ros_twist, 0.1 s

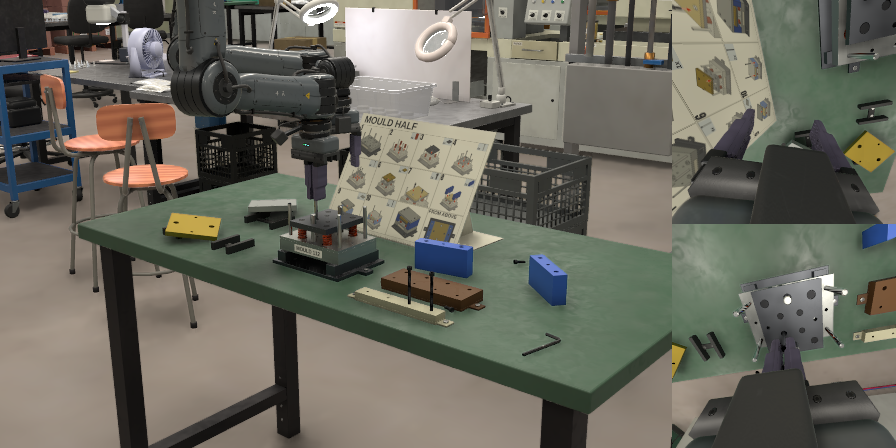R 235 -10 155, 0 0 -100, 67 -75 0, 8. L 300 199 170, 0 0 -100, -94 -34 1, 80. Base. Camera 116 -1790 622, 9 95 -29, 100 -9 -2

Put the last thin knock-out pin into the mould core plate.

right_twist: {linear: {x: -0.002, y: -0.001, z: -0.091}, angular: {x: 0.00, y: 0.00, z: 0.00}}
right_gripper: {position: 0.000}
left_twist: {linear: {x: 0.000, y: 0.000, z: 0.000}, angular: {x: 0.00, y: 0.00, z: 0.00}}
left_gripper: {position: 0.080}
cmd_vel: {linear: {x: 0.000, y: 0.000}, angular: {z: 0.00}}
